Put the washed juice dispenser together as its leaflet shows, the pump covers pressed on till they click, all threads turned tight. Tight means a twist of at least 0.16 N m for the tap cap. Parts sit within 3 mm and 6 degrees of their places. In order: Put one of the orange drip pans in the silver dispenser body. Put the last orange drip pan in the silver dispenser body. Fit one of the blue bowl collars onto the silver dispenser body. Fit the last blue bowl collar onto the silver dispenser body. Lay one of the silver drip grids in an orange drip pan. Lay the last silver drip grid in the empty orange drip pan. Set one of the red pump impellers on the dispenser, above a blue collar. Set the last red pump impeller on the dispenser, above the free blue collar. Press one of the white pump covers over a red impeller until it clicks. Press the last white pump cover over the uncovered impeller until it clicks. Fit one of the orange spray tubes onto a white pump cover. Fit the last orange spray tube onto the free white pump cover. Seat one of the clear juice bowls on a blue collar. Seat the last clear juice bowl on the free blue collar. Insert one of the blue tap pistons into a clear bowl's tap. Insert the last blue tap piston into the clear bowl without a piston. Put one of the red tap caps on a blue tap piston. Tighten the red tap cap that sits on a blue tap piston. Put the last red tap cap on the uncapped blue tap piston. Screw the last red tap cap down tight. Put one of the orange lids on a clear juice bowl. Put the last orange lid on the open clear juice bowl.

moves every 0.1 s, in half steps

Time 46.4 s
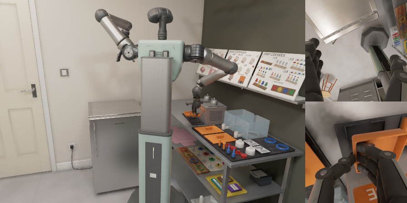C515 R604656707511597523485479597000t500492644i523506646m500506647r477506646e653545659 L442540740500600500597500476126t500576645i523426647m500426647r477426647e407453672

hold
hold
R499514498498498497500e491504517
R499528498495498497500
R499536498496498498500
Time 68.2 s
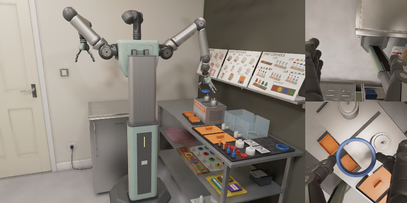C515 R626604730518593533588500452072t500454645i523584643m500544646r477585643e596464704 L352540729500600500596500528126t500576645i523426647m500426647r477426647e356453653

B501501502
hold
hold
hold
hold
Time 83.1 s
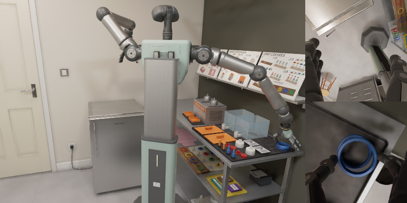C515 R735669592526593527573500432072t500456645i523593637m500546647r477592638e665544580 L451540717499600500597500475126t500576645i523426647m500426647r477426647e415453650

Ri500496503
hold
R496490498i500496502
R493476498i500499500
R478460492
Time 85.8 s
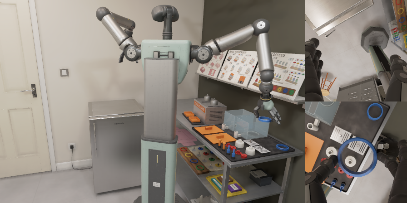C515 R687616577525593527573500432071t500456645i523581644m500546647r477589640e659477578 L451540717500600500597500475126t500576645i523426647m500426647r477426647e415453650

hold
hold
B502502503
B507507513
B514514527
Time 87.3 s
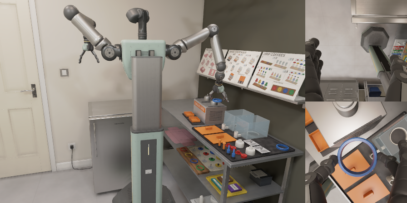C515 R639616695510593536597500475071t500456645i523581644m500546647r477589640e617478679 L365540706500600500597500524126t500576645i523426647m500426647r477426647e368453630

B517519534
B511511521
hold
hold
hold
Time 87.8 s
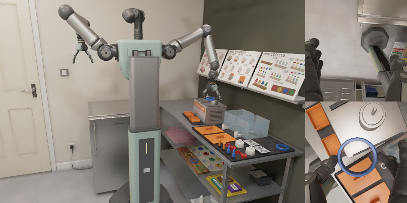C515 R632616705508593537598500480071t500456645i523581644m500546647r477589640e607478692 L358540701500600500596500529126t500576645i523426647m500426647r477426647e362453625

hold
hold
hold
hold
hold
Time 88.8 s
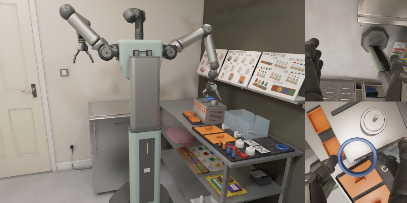C515 R631616711508593536598500479071t500456645i523581644m500546647r477589640e607477692 L358540702500600500596500529126t500576645i523426647m500426647r477426647e362453626

R506492582498506504500
R518490590498506504500
R525490593500508503500
R528492593500508503500
R526496591498506501500
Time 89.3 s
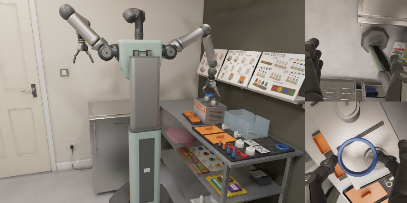C515 R637614736507593535596503472071t500456645i523581644m500546647r477589640e605476696 L358540702500600500596500529126t500576645i523426647m500426647r477426647e362453626

R522500595498506501500
R516504594500508503500
R511506588500508503500
R507506573498506501500
R504506553500504500500
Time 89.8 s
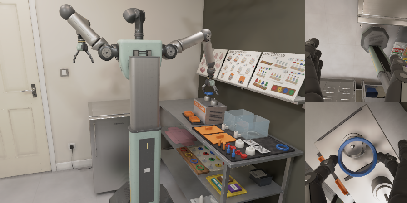C515 R641616759507594533594505466071t500456645i523581644m500546647r477589640e608484701 L358540702500600500596500529126t500576645i523426647m500426647r477426647e362453626

R502504534
R498500514
hold
hold
hold
hold
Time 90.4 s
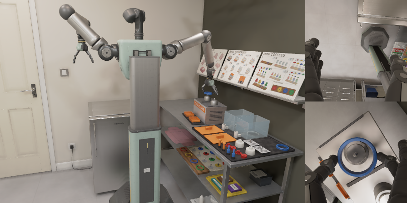C515 R641617763507594534594505466071t500456645i523581644m500546647r477589640e608487702 L358540702500600500596500529126t500576645i523426647m500426647r477426647e362453626

hold
R499498498
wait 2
R494510499500500497500
R491522502501500494500
R493526501
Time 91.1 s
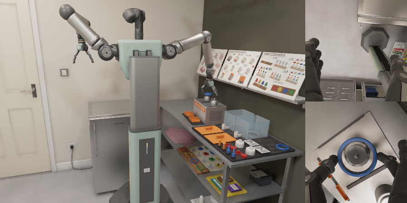C515 R641618764509594534594504466071t500456645i523581644m500546647r477589640e609489702 L358540702500600500596500529126t500576645i523426647m500426647r477426647e362453626

R497522500
R498514497
hold
hold
hold
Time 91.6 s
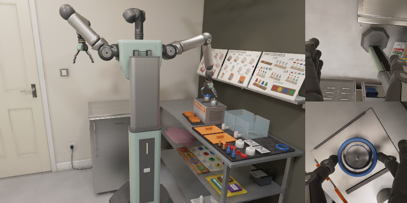C515 R640623764509594534594503466071t500456645i523581644m500546647r477589640e610492703 L358540702500600500596500529126t500576645i523426647m500426647r477426647e362453626

R499496498
hold
hold
R500496500
hold
hold
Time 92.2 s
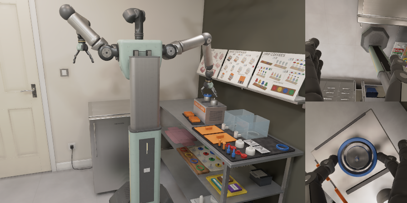C515 R640623765510594534594503466071t500456645i523581644m500546647r477589640e610492703 L358540702500600500596500529126t500576645i523426647m500426647r477426647e362453626

hold
R498500497
R499504496
R499508496
R499510496
R499510496
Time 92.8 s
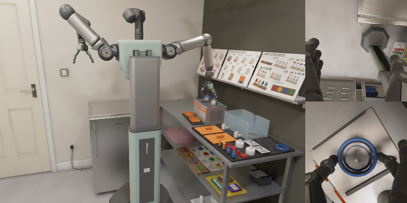C515 R640625764509594534594503466071t500456645i523581644m500546647r477589640e610494703 L358540702500600500596500529126t500576645i523426647m500426647r477426647e362453626

R499508496
R498508497
R499508498
R499508498
R498508497
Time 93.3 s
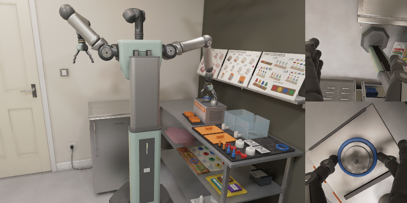C515 R640628764510594534594503466071t500456645i523581644m500546647r477589640e611496703 L358540702500600500596500529126t500576645i523426647m500426647r477426647e362453626

R498508497
R499508498
R499510498
R498510497
R499508496
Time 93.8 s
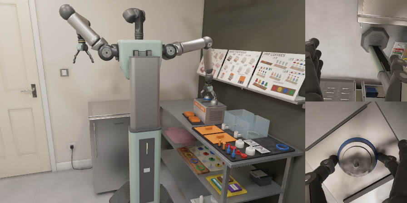C515 R640631764509594534594503466071t500456645i523581644m500546647r477589640e612499703 L358540702500600500596500529126t500576645i523426647m500426647r477426647e362453626

R500508497
R500508497
R498506497
hold
R498498497
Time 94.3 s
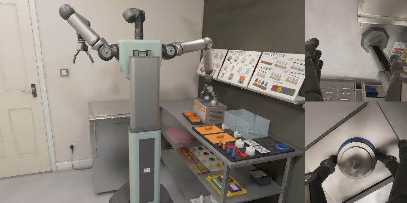C515 R640633764510594534594502466071t500457645i523581644m500546647r477589640e612501703 L358540702500600500596500529126t500576645i523426647m500426647r477426647e362453626

hold
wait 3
R500498497
Rt500507499m500490500r500501500
R498498497t500501500m500499500
Rt500499500m500501500
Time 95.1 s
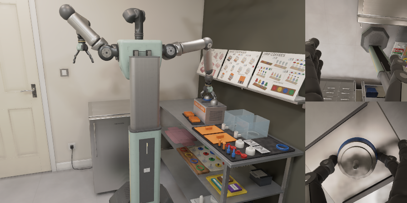C515 R640633764510594534594503466073t500456645i523581644m500547647r477589640e612501703 L358540702500600500596500529126t500576645i523426647m500426647r477426647e362453626

hold
Rt500499500m500501500
Rt500499500
Rt500495500m500504500
Rt500490500i500510494m500508500r500506496
Rt500488500i500515490m500510500r500513490
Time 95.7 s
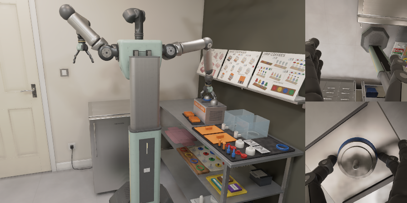C515 R640633764510594534594503466081t500452645i523583643m500551647r477589640e612501703 L358540702500600500596500529126t500576645i523426647m500426647r477426647e362453626

Ri500516489m500509500r500511491
Ri500511492m500506500r500511491
Ri500508493m500504500r500506494
R500498497i500505495r500508492
Ri500504497r500503497
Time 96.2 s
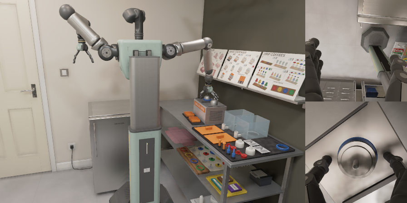C515 R640633764510594534594503466099t500443645i523600631m500560647r477602630e612501703 L358540702500600500596500529126t500576645i523426647m500426647r477426647e362453626

Rm500500499r500501499
hold
Rm500499500
Rm500498500
hold
Rm500497500
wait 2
R499498496
hold
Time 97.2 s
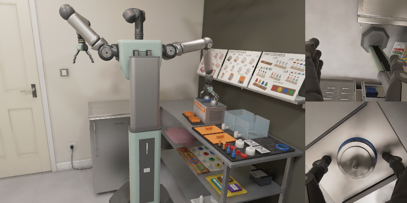C515 R640633764510594534594503466097t500442645i523602629m500557646r477603628e612501703 L358540702500600500596500529126t500576645i523426647m500426647r477426647e362453626

Rm500499501
hold
R498496497m500498501
R498486497
R499472498m500499500
R498454494
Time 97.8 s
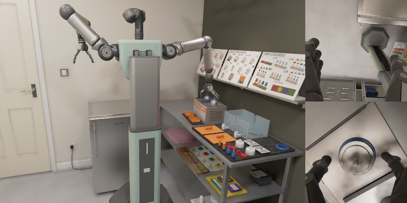C515 R640630764510594534594503466096t500442645i523602629m500556647r477603628e611498703 L358540702500600500596500529126t500576645i523426647m500426647r477426647e362453626

R493440488
R481438464
R469446435
R461462419
R458478411
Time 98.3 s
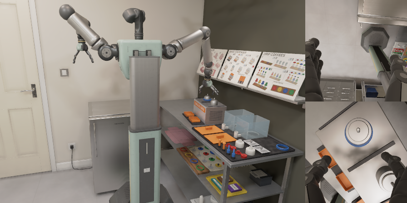C515 R634616752510594534594502466095t500442645i523602629m500556647r477603628e606480700 L358540702500600500596500529126t500576645i523426647m500426647r477426647e362453626

R456490410
R456496410
R458498415
R464498426
R474498444
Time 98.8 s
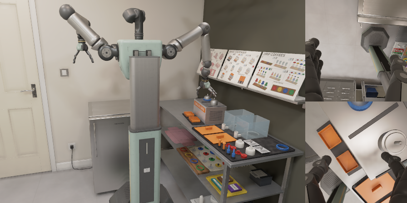C515 R622615727510594534594502466096t500442645i523602629m500556647r477603628e603473697 L358540702500600500596500529126t500576645i523426647m500426647r477426647e362453626

R481500464
R491500479
hold
hold
hold
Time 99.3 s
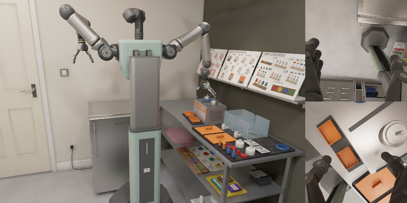C515 R621615724510594534594503466096t500442645i523602629m500556647r477603628e603472696 L358540702500600500596500529126t500576645i523426647m500426647r477426647e362453626

hold
hold
R499500496
hold
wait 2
B498499498
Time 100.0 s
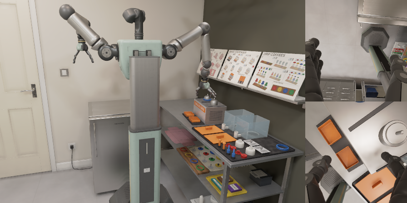C515 R621615724510594534594503466096t500442645i523602629m500556647r477603628e603473696 L358540702500600500596500529126t500576645i523426647m500426647r477426647e362453626

B492494489
B483486476
B473479463
R514504492 B464473453
B456468443
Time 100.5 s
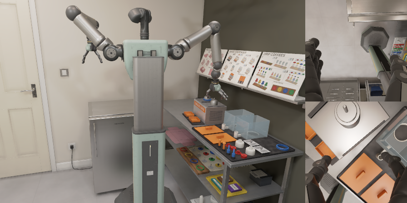C515 R644615696514594532589502454096t500442645i523602629m500556647r477603628e620473674 L380541707500600499599500516126t500576645i523426647m500426647r477426647e372453629

B452465437
B449464433
B449464433
B449464433
B452466437
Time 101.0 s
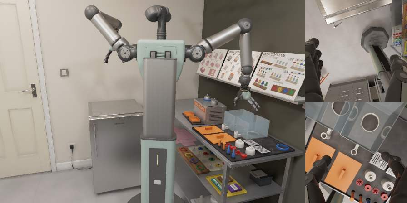C515 R677616637521594528576503435096t500442645i523602629m500556647r477603628e650473617 L423540708499600500600501493126t500576645i523426647m500426647r477426647e400453635

B458470444
B465474453
B474480464
B483487477
hold
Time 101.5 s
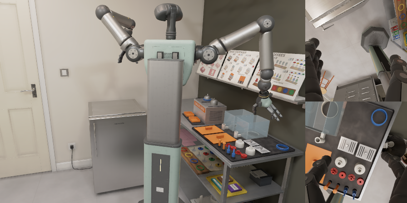C515 R692616590525594525565503424096t500442645i523602629m500556647r477603628e662472576 L452540701499600500597501477126t500576645i523426647m500426647r477426647e417453635

hold
hold
hold
hold
hold
